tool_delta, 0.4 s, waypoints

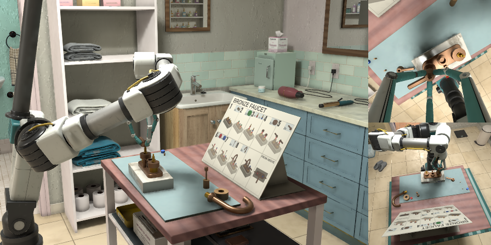R -147 441 1451, -1 100 0, -62 -1 -78, 21, tips 0 -16 198, 15 8 198, -15 9 199. Base. Camera 581, 0 25 97, 100 1 0

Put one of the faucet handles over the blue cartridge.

R500501505500500500486t500508498i486492495m515492495 B500500500
